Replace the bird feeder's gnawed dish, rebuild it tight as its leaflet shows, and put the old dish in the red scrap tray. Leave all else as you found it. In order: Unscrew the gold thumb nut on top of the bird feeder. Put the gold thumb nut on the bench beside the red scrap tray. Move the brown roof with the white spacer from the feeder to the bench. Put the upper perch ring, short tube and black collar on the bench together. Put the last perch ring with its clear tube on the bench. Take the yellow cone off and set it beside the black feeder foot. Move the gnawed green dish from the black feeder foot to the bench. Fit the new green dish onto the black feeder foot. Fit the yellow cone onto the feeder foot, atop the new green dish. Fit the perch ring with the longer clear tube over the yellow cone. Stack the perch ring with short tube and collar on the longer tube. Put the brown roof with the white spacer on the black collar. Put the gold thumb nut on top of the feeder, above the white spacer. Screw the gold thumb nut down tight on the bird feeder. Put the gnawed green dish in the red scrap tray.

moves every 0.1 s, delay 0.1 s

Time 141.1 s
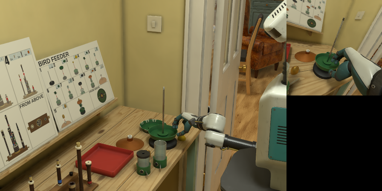C521 R541684628449581531470450581026t515526624i524567625m507567625r490540566l478539560e643673556

hold
hold
R500499500
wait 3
Rt500500501i500502501m500499500
Rt499492502i498511502m499492496
Rt499478502i496525502m498479477
Rt500468499i495532498m499478461
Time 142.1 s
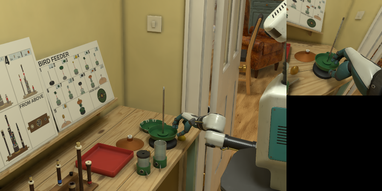C521 R541684628449580531470450581032t515521625i523575627m506561622r490540566l478539560e643673557

Rt500471497i496525496m499489461
Rt501482497m501497478
Ri496505498m501499490
Rm501500495
hold
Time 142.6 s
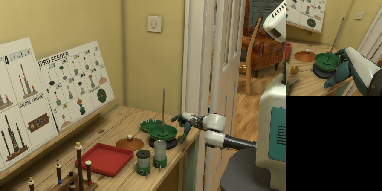C521 R541684628449580531470450581071t515488623i516605624m506543577r490540566l478539560e643673557

hold
R501498502499500500500t500508502i500486502m500500499
R502499505498500499500t500512502i500482502
R506499511495500498500t500515501i500485501
R509499517492500497500t500511500i500489500
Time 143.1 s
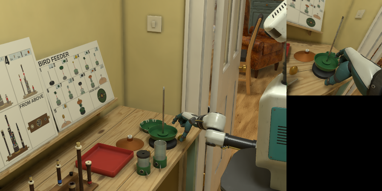C521 R542684630450582528470453583052t516500625i515589626m506544574r490540566l478539560e644671560

R514498525488501497500t500509499i500496500
R517499531486501496500t500501500i500499500
R519501536484500495500t500512500i501487499m500500499r500500499l501500499
R520503539482500494500t500504500i500498500m500499500r500500501l501500500
R519504537482501495500r500500501
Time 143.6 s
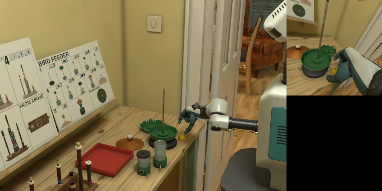C521 R551686645456590506467478592033t516513625i516577625m506544574r490540566l479539559e652652583

R516505532484501495500m500500501
R511509526487501496500
R506511518491500497500
R501512509494500498500r500500499
R499508503
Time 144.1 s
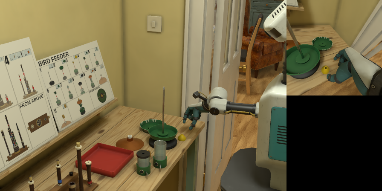C521 R556691657461591487467499595037t516511624i515582626m506543575r490540566l479539560e648646590

R499504499
hold
hold
hold
R498502498t500505500i500496500
R495507497t500511499i501489499m500500498r500500499l500500499
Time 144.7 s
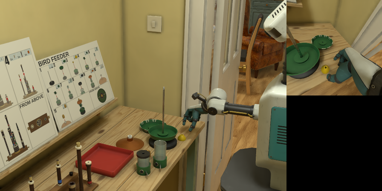C521 R556693657462591487468500595037t516511624i515582626m506544575r490540566l479539560e647648589

R491516496t500504500i500497500m500500499r500500501l499500500
R489522495t500513498i501487498m500500499r500500499l500500499
R488523495t499497500i499504500m500500501r500500501l500500501
R490519496
R494514497
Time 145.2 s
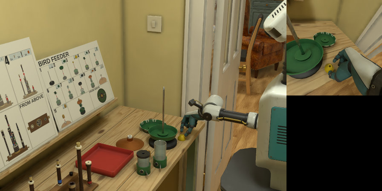C521 R551703655462591487468500595023t515520624i516574625m506544574r490540566l479539559e637658583

R496510497
hold
R499500498
hold
R500499499500501501500
hold
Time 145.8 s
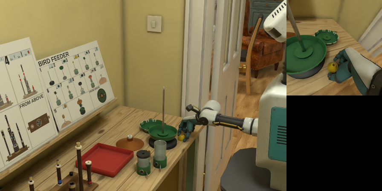C521 R550706655462591487468500595030t515516624i515578625m506544574r490540567l479539560e635660582

Rt500500501
hold
Rt500505500i500495500
hold
hold
Rt500504500i500496500
